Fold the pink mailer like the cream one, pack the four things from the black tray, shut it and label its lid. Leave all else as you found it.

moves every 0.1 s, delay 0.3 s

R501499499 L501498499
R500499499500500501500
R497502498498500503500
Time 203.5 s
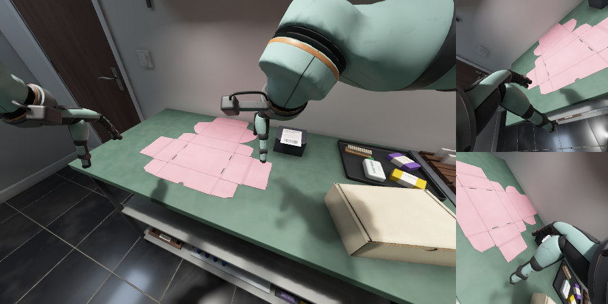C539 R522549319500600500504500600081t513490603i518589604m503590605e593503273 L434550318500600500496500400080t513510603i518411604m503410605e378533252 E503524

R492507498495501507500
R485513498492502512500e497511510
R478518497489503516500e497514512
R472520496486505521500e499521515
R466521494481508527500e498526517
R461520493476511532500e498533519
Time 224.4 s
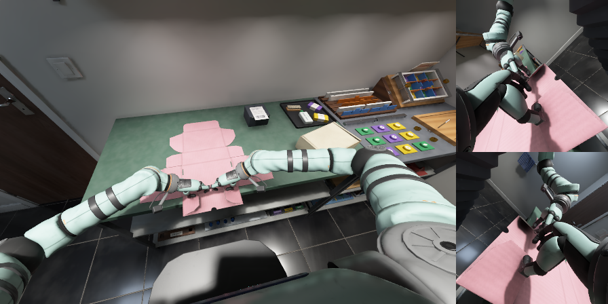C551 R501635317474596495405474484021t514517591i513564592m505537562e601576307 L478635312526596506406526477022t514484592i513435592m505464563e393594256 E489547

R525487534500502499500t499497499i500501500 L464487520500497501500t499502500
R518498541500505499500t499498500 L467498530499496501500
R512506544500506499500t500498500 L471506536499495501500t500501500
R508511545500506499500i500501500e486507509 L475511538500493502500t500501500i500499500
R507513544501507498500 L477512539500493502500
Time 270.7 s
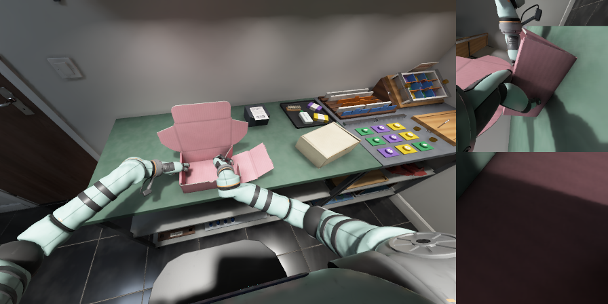C551 R504636355544541580412501548000t512532591i516543592m505538552e573617281 L457640340512588546406525478004t513466603i518450604m503448604e395598253 E489547

L503498500499500507500t503476488
hold
hold
hold
L502502499499500505500t502484492i499505498m500504498
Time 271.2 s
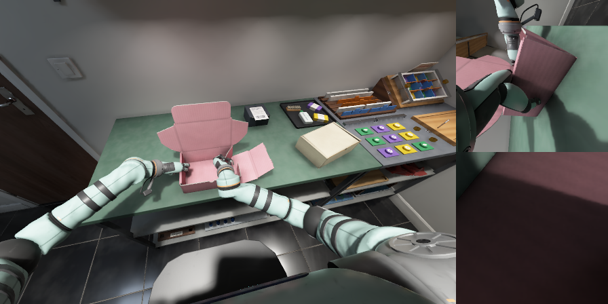C551 R504636355544541580412502548000t512532591i516543592m505538552e573617282 L457640340508589546405521477004t513466603i518450604m503448604e394596255 E489547

L503506499498500509500t501489495i499502499m500503499
L503510500497500511500t501492497i500501500m500502499
L504513500497500512500t501495498i500500501
L503516500498500509500t501497499i500502500m500501500
L502516500499500505500t502498500
Rt505515490i504485488 L500516500i500500499
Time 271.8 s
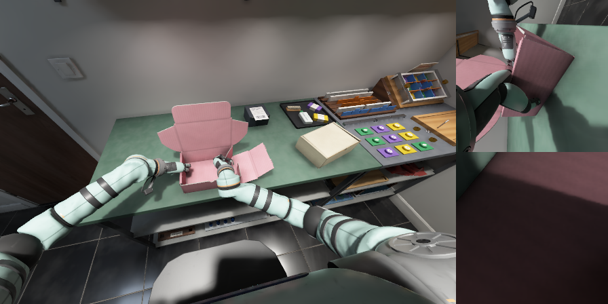C551 R504636356544541580412502548000t512532591i516543593m505538552e573617282 L457641341498590543403509477005t512466603i517448604m503447604e395594260 E489547

L499515500t502497499i500499500
Lm500499500
hold
L497511500t502498500i500498501m500499501
L497509500t502502500i500497501m500498501
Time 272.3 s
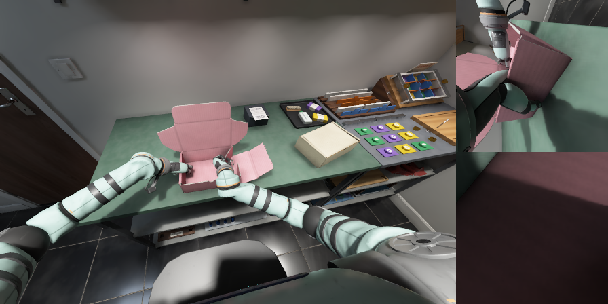C551 R504636356545541580412501548000t513532591i516543592m506538552e572617283 L457643341493592540403503476009t511471604i517449604m503448604e396594262 E489547

L497506500t502505501i501497501m500498501
L497504500503501501500t502505500
Li500499500
L498504500
hold
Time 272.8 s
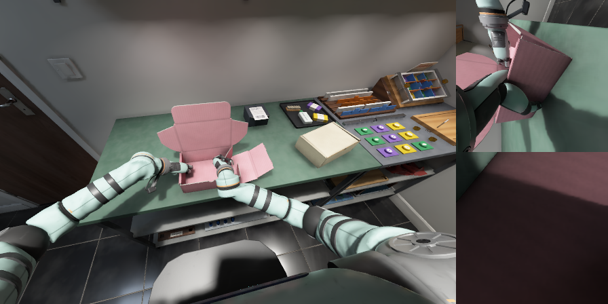C551 R504636355544541580412502548000t513532591i516543592m506538552e572617282 L457643340492592539403502476014t512473604i517446605m503446605e395593262 E489547

hold
Rt502508496i502492495
Rt501500500i500499500
Rt500499500i500501500
Rt500498500i500502501
Rt500498499i500503500
Rt500497499i500503500
Rt501493499i499510499m500499504
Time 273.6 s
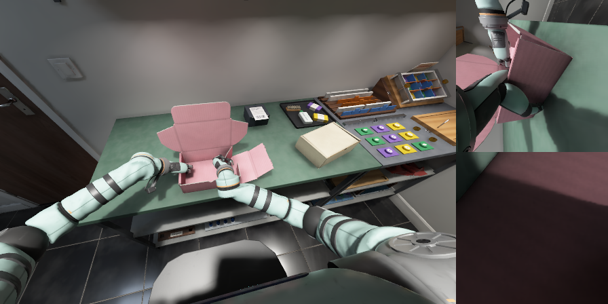C551 R504636355544541580412501548000t513530591i516544593m506538552e572617282 L457643341493591541403502477019t513477604i517445605m503445605e396594261 E489547

Rt501494500m500499505
Rt501496500i499506499m500500505
Rm500500505
Rt501500500m500500505
hold
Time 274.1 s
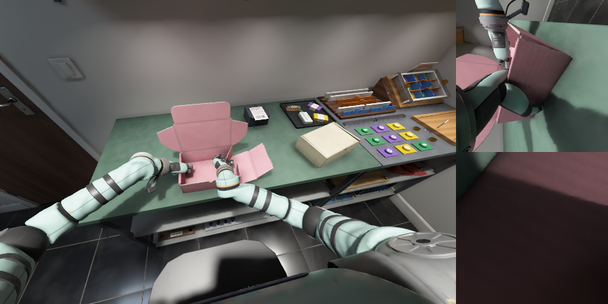C551 R504636355545541580413501548010t513523590i515553592m506537556e572617282 L457643341493591541403502477019t513477604i517445605m503445605e396594261 E489547

R502499500t501499500i500501500
R502498500t500499500
R502492501502499501500t500498500i500501500
R501481500
R503469500500498501500t499497500i499503500
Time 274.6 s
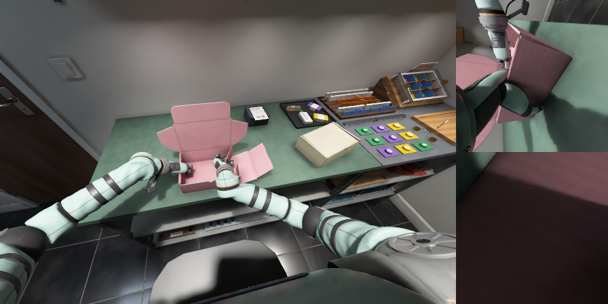C551 R504636355545540580413501549011t514522590i515555592m506537562e572617282 L457643341493591541403503477019t513477604i517445605m503445605e396594261 E489547

R507461500498497502500e510493509
R514465501495494503500t500499500
R521479502492491504500t500502500
R525488502490489506500
R526492501489488507500
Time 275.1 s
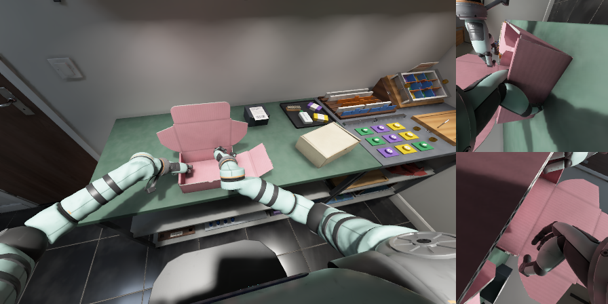C551 R506622355540543581411500545016t514519590i514558592m505537562e575616284 L457643340493591541403503477019t513477604i517445605m503445605e396594261 E489547

R525493501489488506500
R525494502488488506500
R525494502488489506500
R524494502489489506500
R524494502489488506500
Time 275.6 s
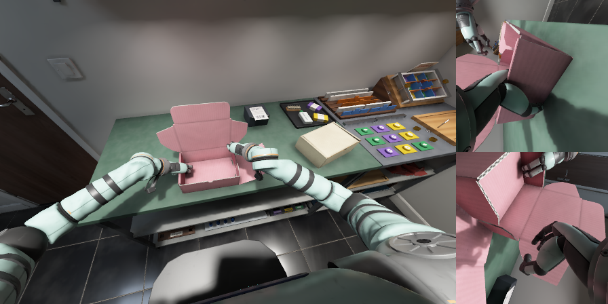C551 R518617356517562576403497524014t514521590i514558592m505537562e596605287 L457643340493591541403502477019t513477604i517445605m503445605e395594261 E489547

R525494502488488506500
R525494503488488506500
R526494503488488506500
R527495504488489506500
R528496505488490507500
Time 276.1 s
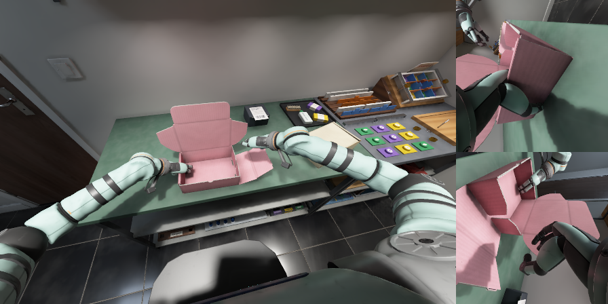C551 R531614356493578562401489503014t514521590i514558592m505537562e616583289 L457643340493591541403502477019t513477604i517445605m503445605e395594261 E489547

R531500506489490508500
R537507506492491508500
R542514506495494508500
R543521507497498507500
R532518506498500505500
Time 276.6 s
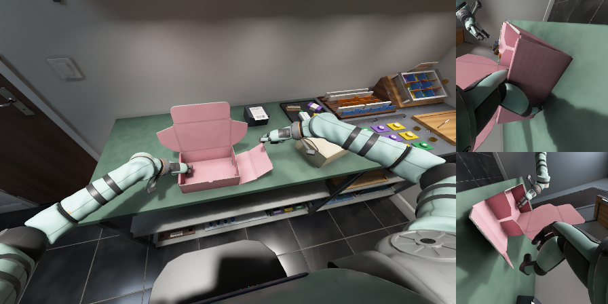C551 R550614359470587540405474486014t514521590i514558592m505537562e623572287 L457643340493591541403502477019t513477604i517445605m503445605e395594261 E489547

R514508502
R502502499500500500500
hold
hold
hold
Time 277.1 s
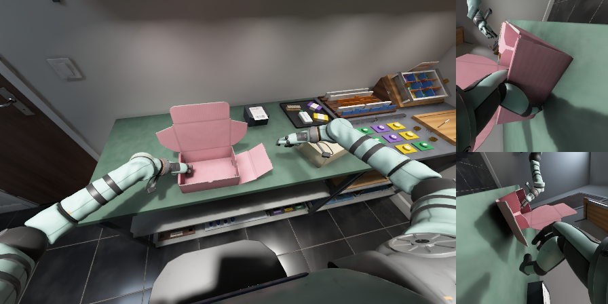C551 R563621361462585537407465485014t514521590i514558592m505537562e622578284 L457643340493591541403502477019t513477604i517445605m503445605e395594261 E489547

hold
Rt501498503i500503505m500500504
Rt501490511i500513512m499502518
Rt501478514i501524513m498521536
Rt501475509i503525506m498541536
Rt499479502i504516500m499549523
Rt498488499m500529509
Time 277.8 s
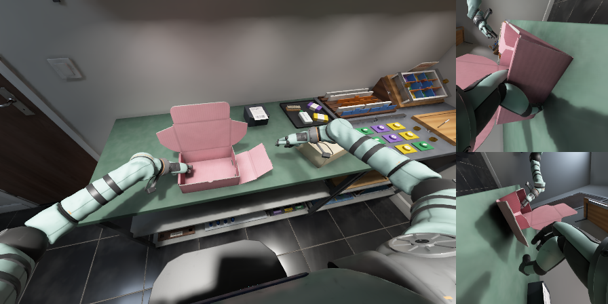C551 R563622361462585537407466485025t515515598i514567602m505537574e622578284 L457643340493591541403502477019t513477604i517445605m503445605e395594261 E489547

Rm500516501
Rm500507499
hold
hold
R500512499500500501500e494516498
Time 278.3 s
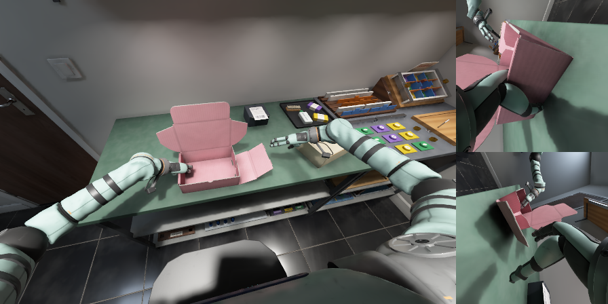C551 R563622361462585537407466485081t513490603i517588605m503586606e622578284 L457643340493591541403502477019t513477604i517445605m503445605e395594261 E489547

R500525498500501502500e489527496
R500530498
R498527497499501502500
R487513495499501505500
R476498494499500507500
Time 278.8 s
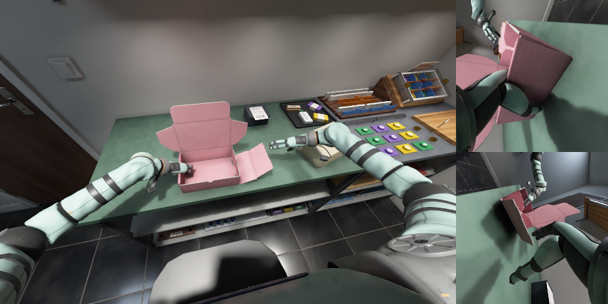C551 R563627361461584537408464485081t513489603i517588604m503590605e620584282 L457643340493591541403502477019t513477604i517445605m503445605e395593261 E489547

R471492494499500508500e491515497
R470491495499500509500e489517497
R471491495499500509500e489514498
R471492494499500509500
R469492493499500510500
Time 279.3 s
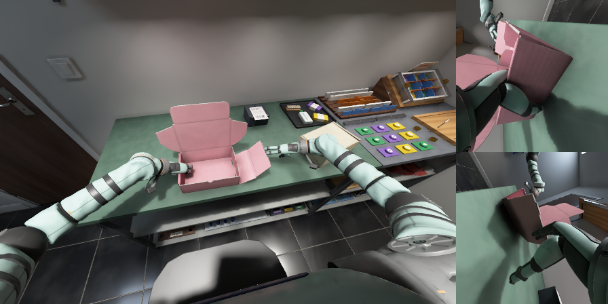C551 R554633359453581535412454487081t513489603i517588604m503590605e615593281 L457643340493591541403502477019t513477604i517445605m503445605e395594261 E489547

R468494493498500511500
R467495494499500509500
R466495494499500507500t500502500i501499500m500498500
R468495494499500505500
R471496494500500503500t499504501i501497500m500497500e491506503
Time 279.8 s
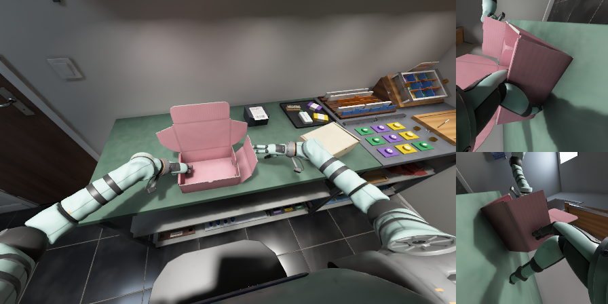C551 R537629356438571533422438488081t513489603i517588605m503590605e608601280 L457643340493591541403502477019t513477604i517445605m503445605e395594261 E489547

R475496495m500497500
R477496495t500505501m500497500
R479497496500500499500i500501499m500496501
R481499496501500498500t500505500m500494500
R483501496501500495500
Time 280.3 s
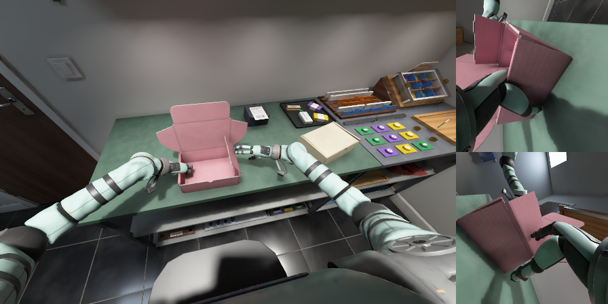C551 R521627353433566533428432489079t513493604i518582606m503587605e602605281 L457643340493591541403502477019t513477604i517445605m503445605e395593261 E489547

R485503497501500493500t500505500i501500498m500495500
R489504498501500490500t500502500i501501499m500499500
R491504498502500487500t500508501i501501500m500497500
R493504498502499486500t500518500i501494501m500493500
R495504499502500486500t500516500i501493501m500494500
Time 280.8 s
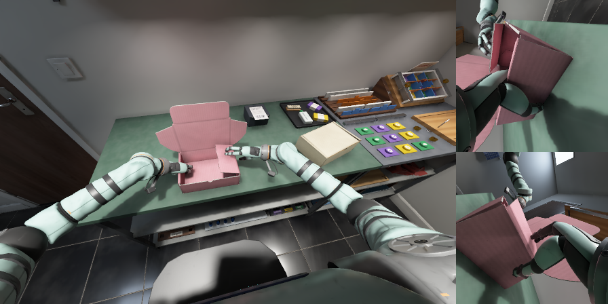C551 R511628351438571534423438489066t513500604i517579607m503579605e601604285 L457643340493591541403502477019t513477604i517445605m503445605e395594261 E489547

R497506499502500488500t500505500i501497500m500497500e505480517
R498507499501500490500t501502499i500497499m500498500e502484514
R499509499501500489500t502502500m500497500
R499510499502500487500t501503500i500496500
R499511499502500485500t501504500i501496500m500496500
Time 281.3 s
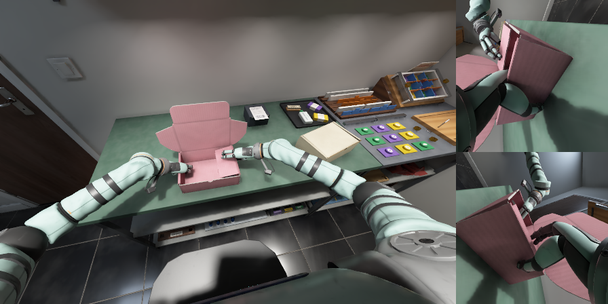C551 R509631350456582537410458487052t512512605i517578606m503573605e603594293 L457643340492591541403502477019t513477604i517445605m503445605e395593261 E489547

R499511500502499485500t500504499i501496500m500496500
R500510500502500485500t500504499i500496500m500496500
R501509500502500486500t500504500i500496500m500496500
R501505500501500491500t500504500i500496500m500496500
R502501500500500496500t500504500m500496500
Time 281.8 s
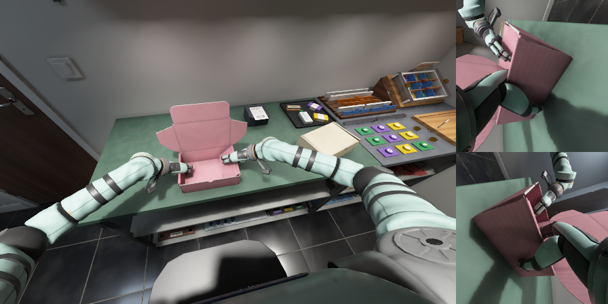C551 R510637350476589539403480485044t513515604i517573606m503569605e602589299 L457643340492591541403502477019t513477604i517445605m503445605e395594261 E489547

R503500501t500504499i500496499m500496499
R504499502t500505499i500496499m500495499
R504499502i500496499
R504498501t500504500i500496500m500494500
R504498501t500504499i500495500
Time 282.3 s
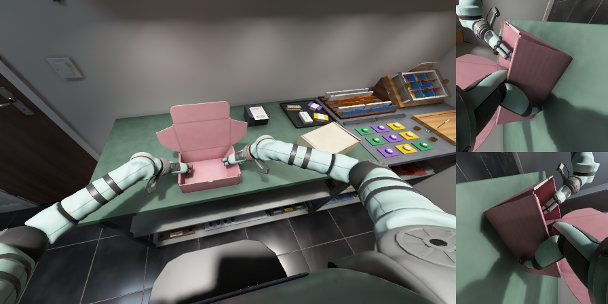C551 R511640351489591541401494485034t513521604i517569606m503566605e600587302 L457643340492591541403502477019t513477604i517445605m503445605e395594261 E489547

R504498501500500502500t500506499i500494500m500493499
R503498500499500506500t500506498i500494499m500492498
R503498500499501509500t501506498i500493499
R503498501499501510500t501506498i500492499m501491498
R503498501499500510500t501507498i500492499
